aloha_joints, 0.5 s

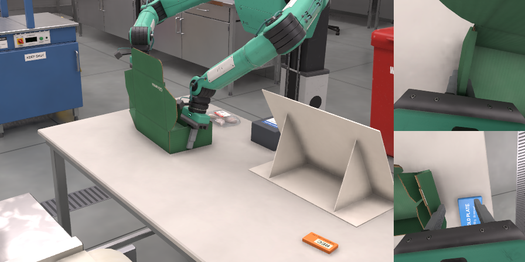R joints 62 35 -80 98 -114 87 -123, 569 -150 120, 0 -1 -100, 8 -100 1, 65. L joints 79 41 -122 102 50 -51 87, 553 229 20, 27 2 -96, 7 -100 1, 9. Torso joints 773. Base. Camera 1316 1728 759, -43 -82 -38, -88 47 1
[1.383, 0.713, -2.135, 1.789, 0.881, -0.897, 1.513, 0.08, 1.083, 0.609, -1.388, 1.703, -1.985, 1.525, -2.149, 0.59, 0.773, 0.000, 0.000, 0.000]

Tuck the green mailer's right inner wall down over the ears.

[1.368, 0.713, -2.134, 1.785, 0.838, -0.890, 1.540, 0.07, 1.087, 0.425, -1.395, 1.641, -2.016, 1.572, -2.040, 0.59, 0.773, 0.000, 0.000, 0.000]
